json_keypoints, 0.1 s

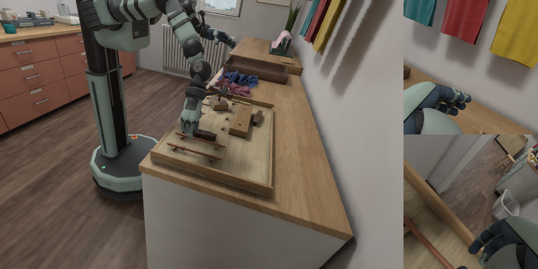R 568 -448 883, 7 3 -100, 0 -100 -3, 11, tips 15 23 90, 14 56 91, 5 37 62, -9 33 55. L 538 78 1078, 66 -67 -35, -72 -70 -1, 81, tips 13 10 103, 18 -89 104, 3 -89 105, -11 -90 102. Base. Camera 699 -964 1255, -16 81 -57, 95 28 12
{"right": {"points": [559.5, -452.3, 1002.2, 567.8, -433.0, 883.1, 567.7, -463.6, 882.1], "thumb": [14.7, 23.2, 90.3], "index": [14.4, 55.9, 91.3], "middle": [5.3, 36.9, 61.9], "ring": [-8.6, 33.4, 54.9]}, "left": {"points": [458.7, 158.2, 1120.2, 501.6, 43.2, 1077.2, 573.6, 113.4, 1078.7], "thumb": [12.6, 10.3, 103.3], "index": [17.8, -89.0, 104.3], "middle": [3.3, -89.5, 105.3], "ring": [-10.6, -90.1, 102.1]}, "base": [0.0, 0.0, 0.000]}

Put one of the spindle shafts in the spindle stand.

{"right": {"points": [569.3, -455.9, 987.3, 571.6, -440.4, 867.3, 571.0, -471.8, 867.3], "thumb": [14.8, 22.5, 90.5], "index": [14.4, 57.0, 91.2], "middle": [5.3, 36.3, 62.2], "ring": [-8.6, 33.3, 55.0]}, "left": {"points": [458.4, 157.8, 1120.2, 501.4, 42.8, 1077.4, 573.3, 113.1, 1079.0]}}
